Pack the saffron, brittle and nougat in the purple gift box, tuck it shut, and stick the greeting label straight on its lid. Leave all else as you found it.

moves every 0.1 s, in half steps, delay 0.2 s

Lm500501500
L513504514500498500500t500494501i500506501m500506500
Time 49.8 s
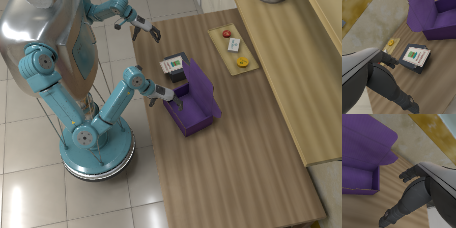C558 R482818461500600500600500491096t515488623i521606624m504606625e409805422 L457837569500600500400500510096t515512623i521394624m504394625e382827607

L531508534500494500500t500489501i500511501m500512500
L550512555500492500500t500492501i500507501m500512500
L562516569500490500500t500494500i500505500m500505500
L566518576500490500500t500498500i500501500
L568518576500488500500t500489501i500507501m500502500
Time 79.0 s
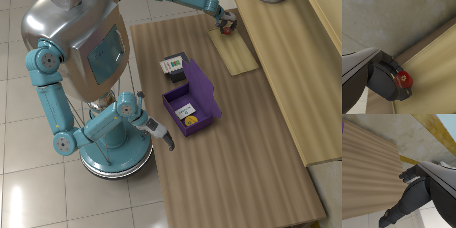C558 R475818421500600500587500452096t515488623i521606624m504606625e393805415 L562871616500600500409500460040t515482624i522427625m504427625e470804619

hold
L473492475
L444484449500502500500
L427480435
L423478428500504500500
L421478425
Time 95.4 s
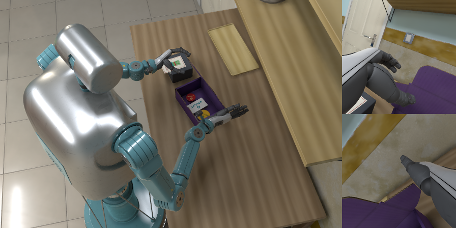C558 R543837477514512598598512485028t556604574i527640601m504653602e485827368 L503829526593528476469525408071t515496625i521410625m504410625e379818512

L492530523464508497500e497502495
L492528523464508497500e499496506
L491528520467508498500e500494510
L492528517471506499500
L496518509482504500500
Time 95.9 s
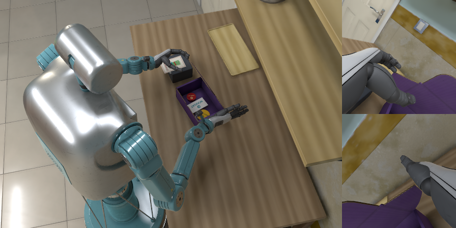C558 R543837477514512598598512485028t556604574i527641601m504653602e485827368 L501836531591517463462497407071t515496625i521410625m504410625e378819511

hold
hold
hold
R486504480497490505500 L497494487512498503500
R473506458493480513500 L494486474526498504500
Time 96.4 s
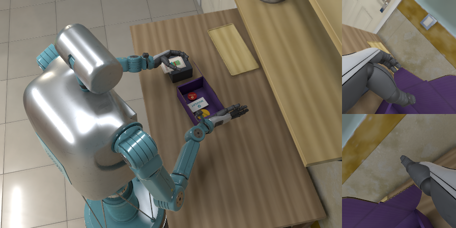C558 R543837477514512598598512485028t556604574i527641601m504653602e485827368 L500838532590512459460487409071t515496625i521410625m504410625e379818513

R466508444492472517500 L493478463534496506500
R462510443492468517500e569434412 L495476460535496507500
R461508449492466517500e575422421 L497476460535496507500
R462508454492466515500e572418439 L497476460535496507500
R462506460494464515500e566422456 L499476461537496507500
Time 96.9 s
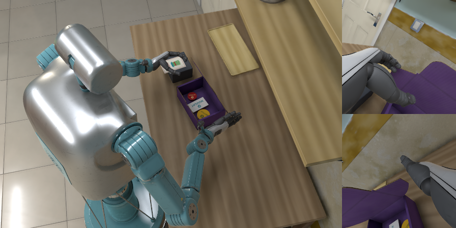C558 R534840465490518598597524505028t556604574i527641601m504653602e496817351 L499834525590526466463509408071t515496625i521410625m504410625e375819510

R462506470495464513500e558430473 L501476461537496507500
R461506482495464513500e551440492 L501474461535496507500
R460504494495462511500e548450506 L501474461535498507500
R462504505495462511500 L501476461537498507500
R464502514495464511500 L503474462537496507500
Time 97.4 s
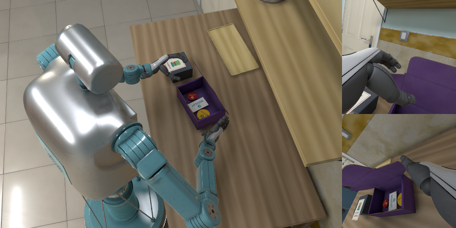C558 R522841457457520588586537534028t556604574i527641601m504653602e513798340 L498828515589541482465538414071t515496625i521410625m504410625e375821507

R470502522496464509500 L504474460535496507500
R473502526494462509500e538484548 L502476459535498507500
R474502531494462509500e526498552 L501476461535498507500
R476504531494464509500 L501474461537496507500
R478502532496464507500 L501474461538496505500
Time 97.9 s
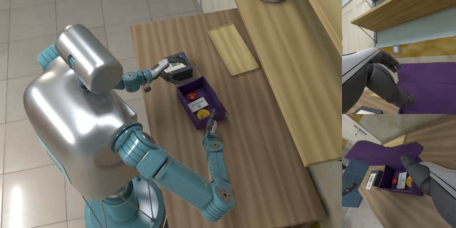C558 R512842462428517567566546559028t556604574i527641600m504653602e524791349 L499822505587550501464563431071t515496625i521410625m504410625e377822505

R478502532496462507500 L503476462535498507500
R479504534494464509500 L503476462535498507500
R480506532494464507500 L503476462537496507500
R481508526497470505500 L501478461537496507500e524504494
R485514519497480503500 L502476459535498507500
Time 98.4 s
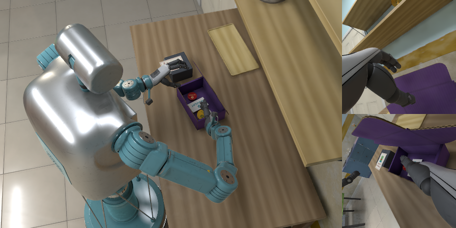C558 R505843470407513534535554576028t556604574i527641600m504653602e528795370 L499814494583551524462582458071t515496625i521410625m504410625e383825501

R486528513498490501500 L502478466532498506500
R486540507500496500500 L503482470528498505500
R480538497 L502490484
R478524490 L501498494506500501500
R473512483
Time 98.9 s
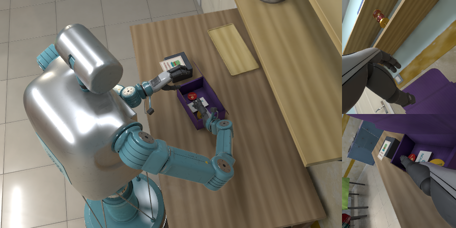C558 R501849472404511524526556579028t556604574i527641600m504653602e526799378 L499809487580547538458588479071t515496625i521410625m504410625e388825499

R472504479 L500500500
R469500474
R468500470e503492470
R467500467m500499501e503490472
R466500469
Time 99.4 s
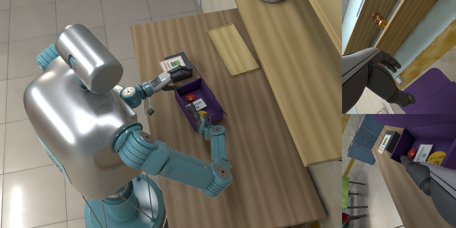C558 R494852467404512525527556579029t556604574i527641600m504654601e525801373 L499809486580546539458589480071t515496625i521410625m504410625e388826499

R464500469
R468500472
R482500481
hold
hold
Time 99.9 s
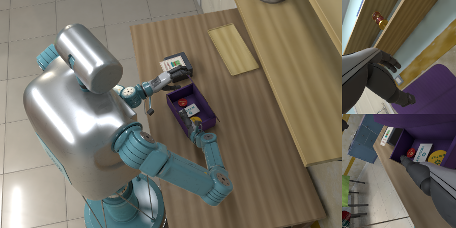C558 R485852459404512525527556579029t556604574i527641600m505654601e524799365 L499809486580546539458589480071t515496625i521410625m504410625e388825499

hold
hold
L518518511
L536536523498500501500
R500500500 L546544530
L546546530e530494505
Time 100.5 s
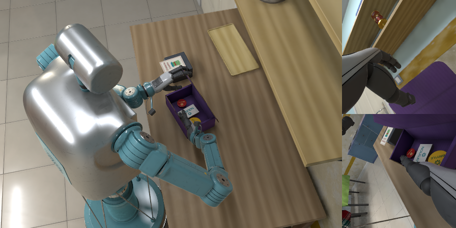C558 R485852459404511525527556579028t556604574i527641600m504653602e524799364 L502812488580547539458588480071t515496625i521410625m504410625e389825499

L539546526503498495500e526496502
L530546520507498487500
L520540511509500482500
L511530505512502478500
L505518503512502478500
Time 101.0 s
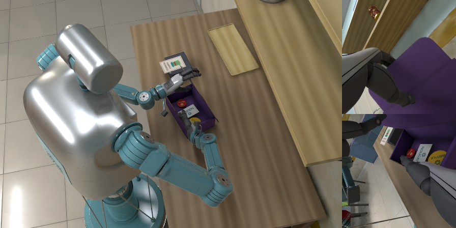C558 R485852459404511525527556579028t556604574i527641600m504653602e524799364 L512824495582541541463591482071t515496625i521410625m504410625e396825499

L504508501509500480500
L503506503509500480500
Ri500503497 L505506503512500476500
L505506503512500478500t499500500
Ri500503496 L503508503508500483500t499499500i500503501
